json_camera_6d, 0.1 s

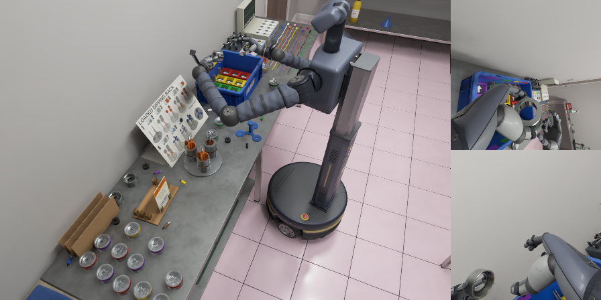R 76 -581 1875, -95 29 -11, -31 -89 33, 80, tips 15 -1 125, 24 94 126, 7 94 126, -10 40 66, -22 39 60. L -51 -507 1796, 73 -54 42, 55 10 -83, 56, tips 15 -12 124, 24 -83 125, 6 -83 125, -10 -43 56, -22 -42 51. Base. Camera 1305, -4 -67 -74
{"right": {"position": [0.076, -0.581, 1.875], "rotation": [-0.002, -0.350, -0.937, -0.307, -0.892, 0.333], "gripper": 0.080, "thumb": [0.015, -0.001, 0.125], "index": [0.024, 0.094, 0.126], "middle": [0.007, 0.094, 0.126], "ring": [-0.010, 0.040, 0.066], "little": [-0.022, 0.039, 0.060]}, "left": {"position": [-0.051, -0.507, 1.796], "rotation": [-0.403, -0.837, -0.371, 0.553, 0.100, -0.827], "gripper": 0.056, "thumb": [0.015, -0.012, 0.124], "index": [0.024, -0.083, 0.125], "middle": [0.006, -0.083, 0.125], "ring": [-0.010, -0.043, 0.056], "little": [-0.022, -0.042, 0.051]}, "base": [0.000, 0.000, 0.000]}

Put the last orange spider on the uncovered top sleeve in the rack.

{"right": {"position": [0.099, -0.607, 1.914], "rotation": [-0.153, -0.363, -0.919, -0.279, -0.877, 0.392], "gripper": 0.070, "thumb": [0.015, 0.007, 0.124], "index": [0.024, 0.087, 0.126], "middle": [0.007, 0.086, 0.126], "ring": [-0.010, 0.040, 0.065], "little": [-0.021, 0.039, 0.059]}, "left": {"position": [-0.065, -0.490, 1.780], "rotation": [-0.289, -0.893, -0.345, 0.628, 0.095, -0.772], "gripper": 0.042, "thumb": [0.019, -0.044, 0.117], "index": [0.022, -0.065, 0.123], "middle": [0.006, -0.067, 0.122], "ring": [-0.010, -0.043, 0.056], "little": [-0.021, -0.042, 0.051]}, "base": [0.000, 0.000, 0.000]}
